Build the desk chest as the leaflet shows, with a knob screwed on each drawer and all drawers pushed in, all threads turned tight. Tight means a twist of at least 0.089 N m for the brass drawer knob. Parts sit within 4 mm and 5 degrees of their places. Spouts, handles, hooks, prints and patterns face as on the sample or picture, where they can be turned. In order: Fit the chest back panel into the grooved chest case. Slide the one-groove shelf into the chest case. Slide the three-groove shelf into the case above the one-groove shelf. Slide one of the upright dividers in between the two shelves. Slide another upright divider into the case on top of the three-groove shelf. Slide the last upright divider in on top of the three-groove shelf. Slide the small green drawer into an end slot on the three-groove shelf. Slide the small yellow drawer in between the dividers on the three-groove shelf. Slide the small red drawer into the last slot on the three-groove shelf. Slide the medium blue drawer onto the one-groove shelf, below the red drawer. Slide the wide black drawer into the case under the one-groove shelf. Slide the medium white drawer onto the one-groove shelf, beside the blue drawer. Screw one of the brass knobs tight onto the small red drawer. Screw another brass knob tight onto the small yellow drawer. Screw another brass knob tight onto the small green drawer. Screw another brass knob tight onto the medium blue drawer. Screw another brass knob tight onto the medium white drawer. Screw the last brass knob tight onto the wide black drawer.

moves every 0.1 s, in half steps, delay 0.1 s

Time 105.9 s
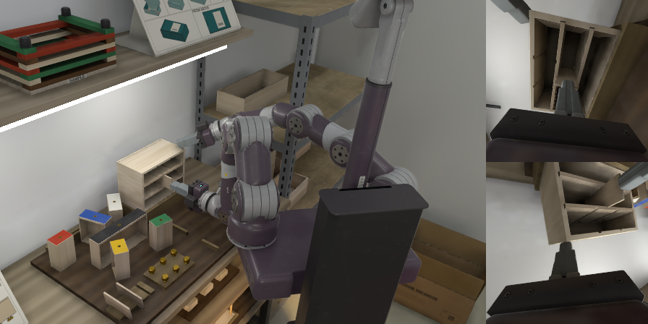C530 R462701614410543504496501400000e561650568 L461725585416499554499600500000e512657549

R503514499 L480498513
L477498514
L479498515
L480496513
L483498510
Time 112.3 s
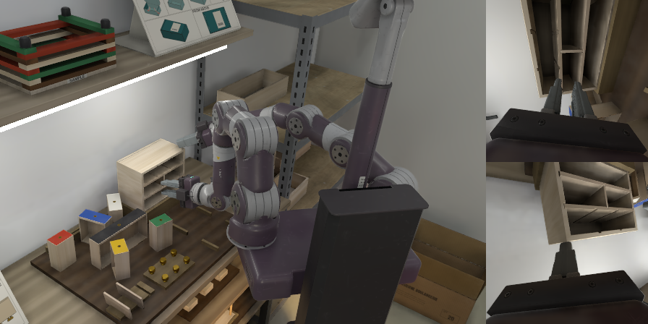C530 R462701614410543504496501400000e561650568 L455720569417526549514595472022e507637539

L471496405512480466500
L475496412511478468500
L479496423509478467500
L484500433505478465500
L487500441503478465500
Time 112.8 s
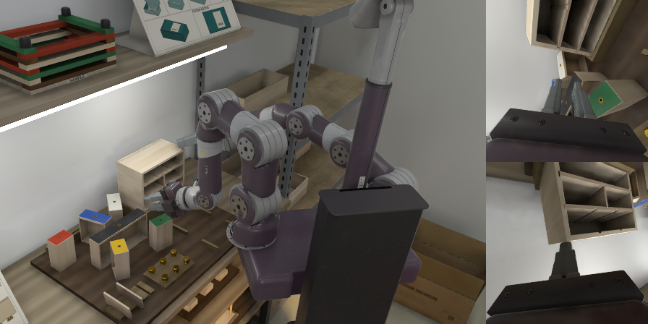C530 R462701614410543504496501400000e561650568 L448719547420547538546588486022e499624523

L489500446503478465500
Re498506499 L490500449503480465500e492454460
L491500451505480465500
Re498508499 L491500451505478465500e490464466
L493500452505476465500
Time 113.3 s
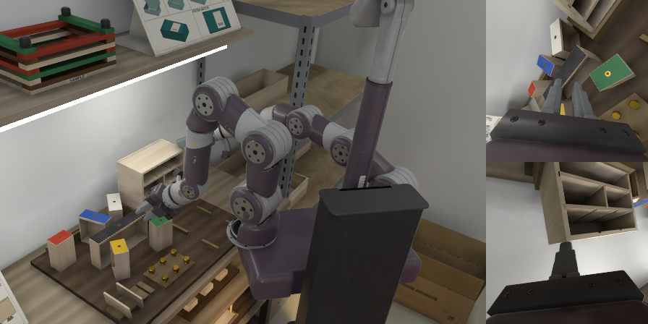C530 R462701614410543504496501400000e561650568 L445720534433570527572569501022e497612511

L493500452504476467500
L493500452502474468500
L492500449499474470500
L492502449499472471500
L493502452499472471500
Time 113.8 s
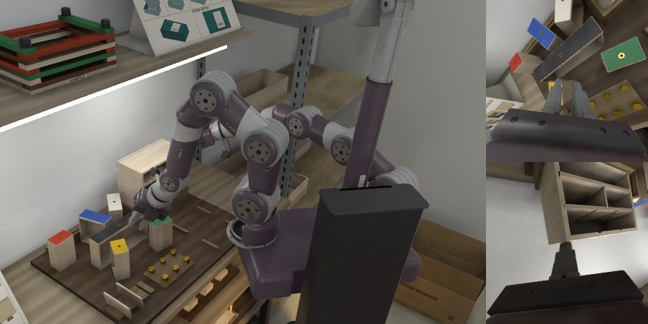C530 R462701614410543504496501400000e561651568 L442720521451586516587545521022e496606503

L495504453497472471500
L493504452497470471500
L493508452498470473500
L495510448498470473500
L495512448498470473500
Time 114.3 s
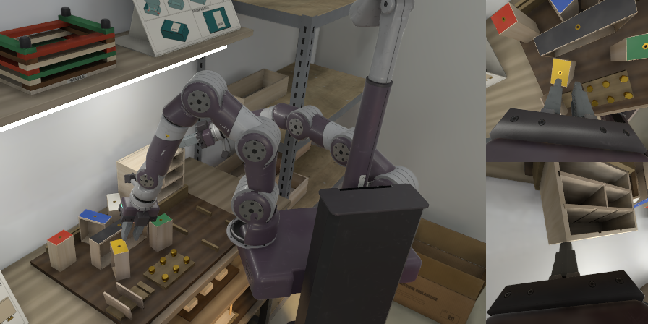C530 R462701614410543504496501400000e561650568 L441722509472596505587523544022e491605500

L495514453498468473500
L496518455495468474500
L496522455494468476500
L494530455492468477500
L494536457489468478500
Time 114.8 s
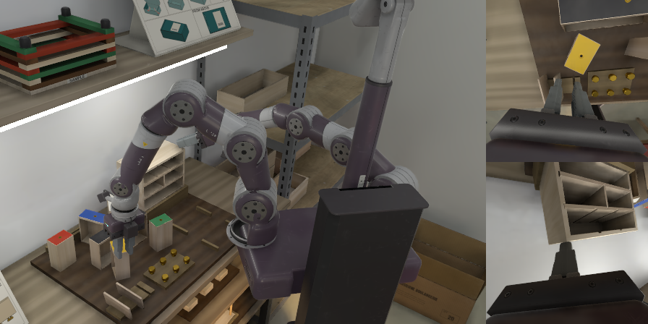C530 R462701614410543504496501400000e562650568 L439727496495600499574505567022e481610496

L494544457489468480500
L494546461488470482500
L495540470490476487500
L497528480494484493500
L500514489497492497500
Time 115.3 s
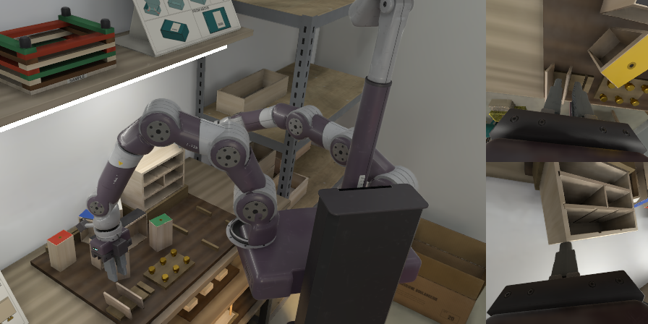C530 R462701614410543504496501400000e562650568 L437738487513599491556500583022e469621492

hold
hold
hold
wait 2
L499500502
hold
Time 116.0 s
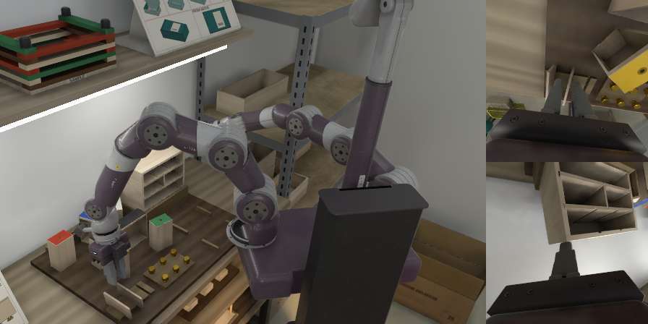C530 R462701614410543504496501400000e562650568 L437739486514599491554500584022e467623492

L499498502
hold
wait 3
L502510501
L503520499
L503530499500502500500
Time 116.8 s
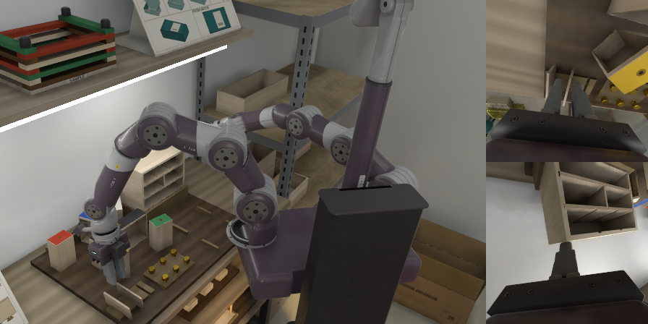C530 R462701614410543504496501400000e562650568 L437740486514599491554500584022e466624492

L502534501
L503534503
L506528507
L509518510
L510510513
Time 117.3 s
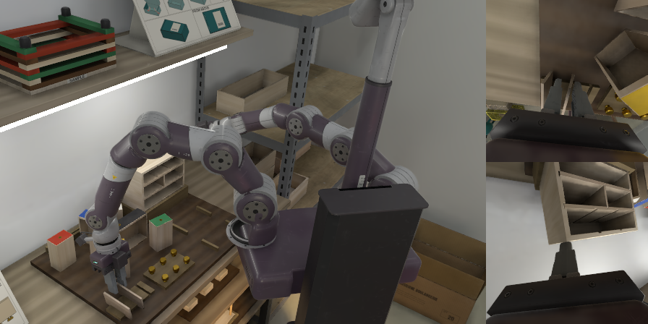C530 R462701614410543504496501400000e562650568 L438749487514599491554500584022e463630492

L509504510
L504500506
hold
L500498500500500500478
hold
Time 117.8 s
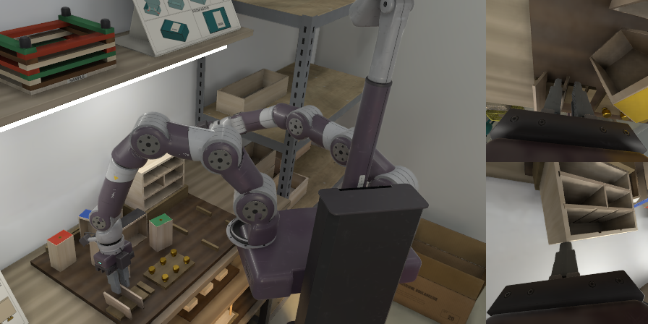C530 R462701614410543504496501400000e562650568 L439750489514599491555500584022e463630494

hold
hold
hold
hold
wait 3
L502482501
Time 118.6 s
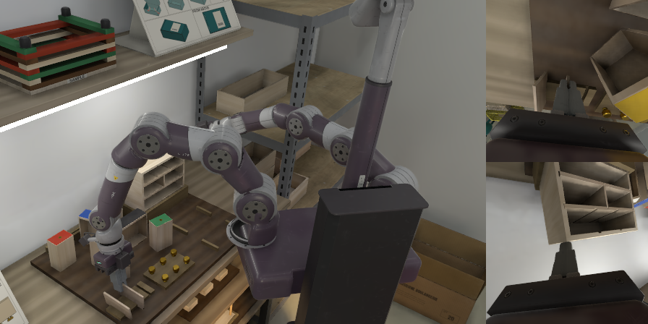C530 R462701614410543504496501400000e562650568 L439750488514599491554500584004e463630494

L504464501
L507450505500506500500
L513448512502514501500
L520458519502524501500
L527472528504534501500
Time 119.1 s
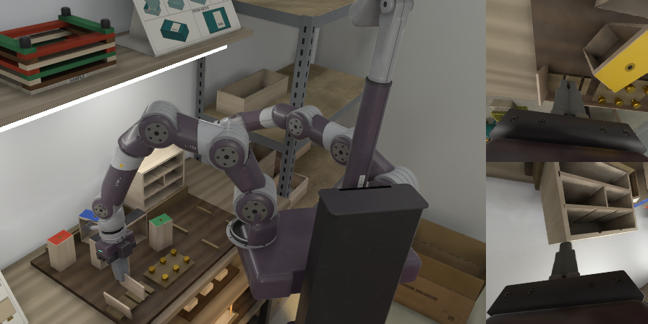C530 R462701614410543504496501400000e562650568 L441740490512599490560500580004e468623494

L530480532504540500500
L530482533504540500500
L528482533502538501500
L527482535502538501500
L527482535504540500500
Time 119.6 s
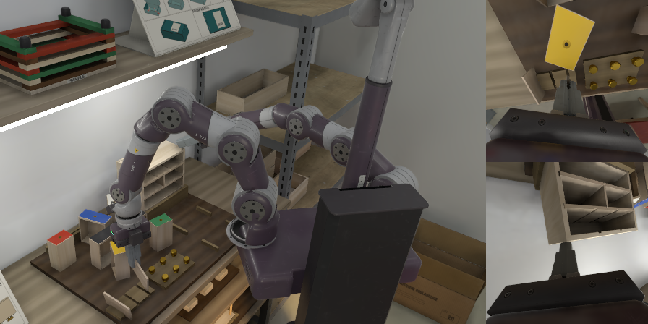C530 R462701614410543504496501400000e562650568 L448735498507599489584500555004e475616500

L525484534504540500500
L523484533502540501500
L523484535502540501500
L523484535502540501500
L521484534503538499500
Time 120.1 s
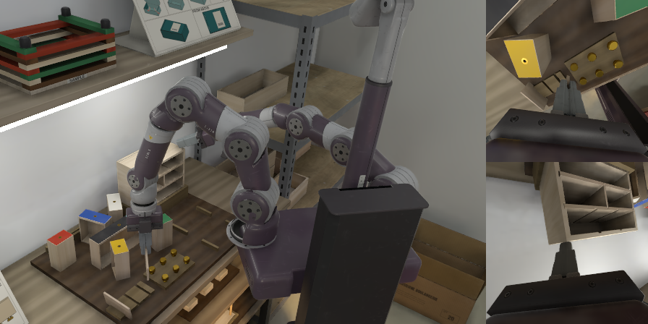C530 R462701614410543504496501400000e561650568 L454731508502599489598500521004e482611505

L520484536503538499500
L520484536503538499500
L519484538502540501500
L520486536502540501500
L517486537502540501500
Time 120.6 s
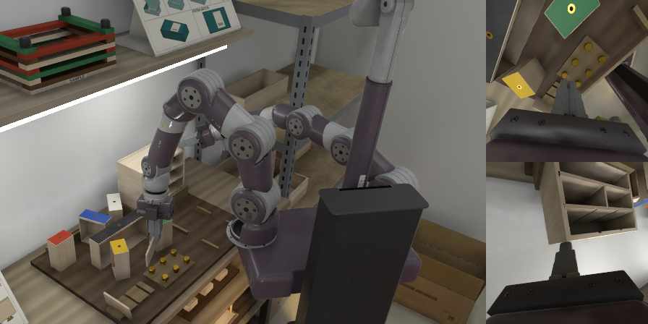C530 R462701614410543504496501400000e561650568 L459727517498599490599500485004e489607509

L517486537502540501500
L517486537502540501500
L517486539502540501500
L517486539500538500500
L517486539500538500500
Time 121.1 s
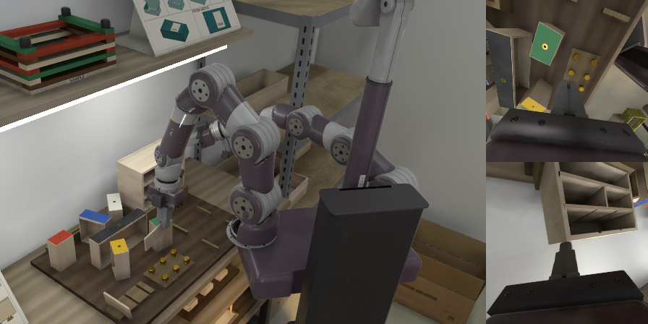C530 R462701614410543504496501400000e561650568 L463723527494599492587502451004e495605513

L516488541502540501500
L518488542502540501500
L518488542502540501500
L515488543500540500500
L515488543500540500500
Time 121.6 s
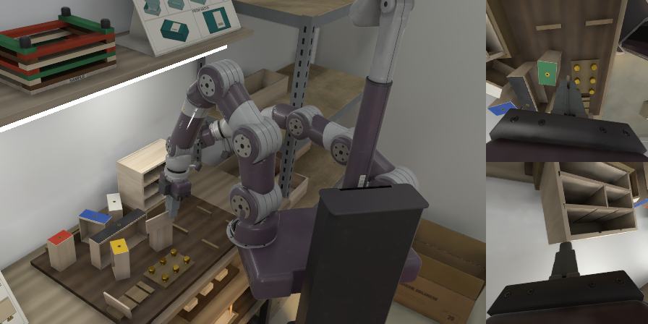C530 R462701614410543504496501400000e561651568 L467720538490599495564502423004e499603516

L515488543500538500500
L516488545502538501500
L516488545502540501500
L514488545501540503500
L514490546499540502500
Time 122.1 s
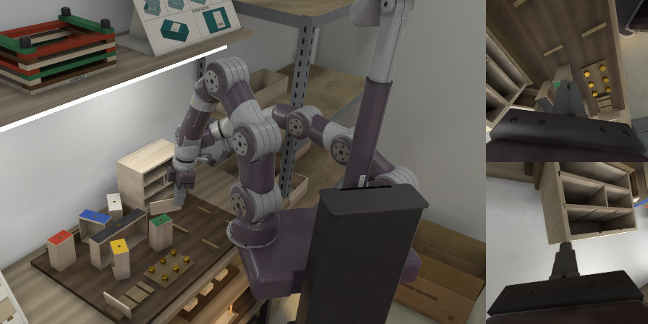C530 R462701614410543504496501400000e561651568 L471717550488599499533503406004e503602520

L515490549499540502500
L515490549501540503500
L515490549501538503500
L514492551499540502500
L515492553499540502500
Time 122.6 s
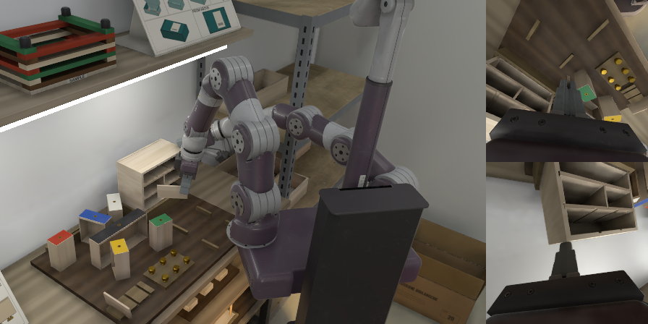C530 R462701614410543504496501400000e561651568 L474715563486599503497502400004e506603524

L516492552501538503500
L515492553501540503500
L513494553500540504500
L513496553500538504500
L513496553500536504500
